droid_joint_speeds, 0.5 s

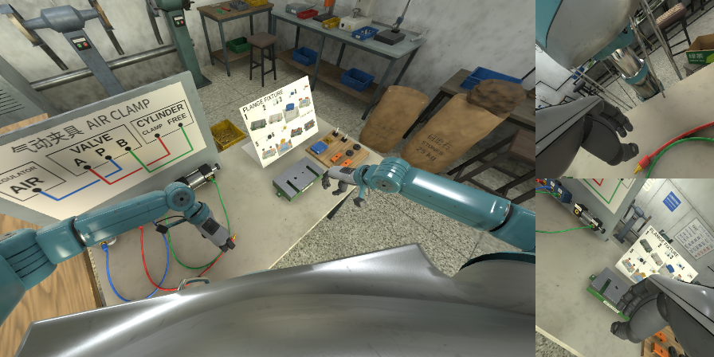R joints 4 63 -31 117 42 -44 19, 377 -297 163, 0 0 -100, 91 42 0, 20, tips 15 29 124, 24 64 125, 6 65 125. L joints 48 38 -83 99 88 -66 -81, 274 110 112, 2 2 -100, 68 73 3, 20, tips 15 -29 124, 24 -65 125, 6 -65 125. Torso joints 491. Base. Camera 93 -13 716, 55 -10 -83, -18 -98 0

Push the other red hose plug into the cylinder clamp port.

[0.00, 0.00, 0.00, 0.00, 0.00, 0.00, 0.00, 0.79, 0.000, 0.000, 0.000, 0.000, 0.000, 0.000, 0.000, 0.000, 0.000, -0.07, -0.07, -0.02, -0.17, -0.02, 0.06, -0.12, 0.79, 0.000, 0.000, 0.000, 0.000, 0.000, 0.000, 0.000, 0.000, 0.000, 0.000, 0.000, 0.000, 0.000]
